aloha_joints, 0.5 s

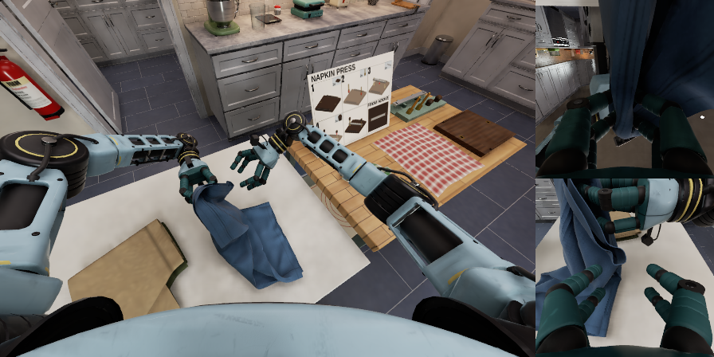R joints 57 13 -59 66 -73 81 -169, 461 80 165, -40 74 -55, 88 48 0, 57, tips 19 -37 131, 19 36 131, -19 36 131, -19 -36 131. L joints 87 32 -129 66 -4 115 -42, 351 161 212, -87 -49 0, 49 -87 0, 0, tips 18 8 128, 19 -8 129, -19 -10 130, -19 6 128. Torso joints 711. Base. Head 0 54. Camera 128 1 621, 58 0 -81, 0 -100 0
[1.527, 0.567, -2.249, 1.160, -0.073, 2.001, -0.730, 0.00, 0.018, 0.008, 0.128, 0.019, -0.008, 0.129, -0.019, -0.010, 0.130, -0.019, 0.006, 0.128, 0.989, 0.220, -1.032, 1.148, -1.279, 1.407, -2.942, 0.51, 0.019, -0.037, 0.131, 0.019, 0.036, 0.131, -0.019, 0.036, 0.131, -0.019, -0.036, 0.131, 0.711, 0.000, 0.000, 0.000, 0.000, 0.949]

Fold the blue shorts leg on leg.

[1.527, 0.567, -2.249, 1.160, -0.073, 2.002, -0.730, 0.00, 0.018, -0.010, 0.118, 0.019, 0.021, 0.109, -0.019, 0.022, 0.108, -0.019, -0.021, 0.109, 0.942, 0.210, -1.064, 1.233, -1.315, 1.334, -2.888, 0.39, 0.019, -0.030, 0.131, 0.019, 0.027, 0.130, -0.019, 0.027, 0.130, -0.019, -0.027, 0.130, 0.711, 0.000, 0.000, 0.000, -0.002, 0.948]
